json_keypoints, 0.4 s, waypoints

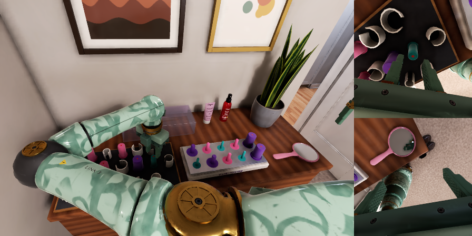R 495 -355 250, 0 0 -100, 0 -100 0, 110. L 366 379 105, 0 0 -100, -46 -89 0, 36. Base. Camera -56 275 638, 77 4 -64, 10 -99 6
{"right": {"points": [494.9, -355.0, 370.1, 494.8, -289.9, 250.1, 494.8, -419.9, 250.1]}, "left": {"points": [365.7, 378.7, 225.1, 352.8, 353.9, 105.0, 378.9, 403.6, 105.1]}, "base": [0.0, 0.0, 0.000]}

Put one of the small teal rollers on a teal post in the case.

{"right": {"points": [495.0, -355.3, 370.0, 495.0, -290.3, 250.0, 495.0, -420.3, 249.9]}, "left": {"points": [365.3, 378.3, 187.8, 352.4, 353.9, 67.8, 378.4, 403.6, 67.9]}, "base": [0.2, 0.1, 0.000]}
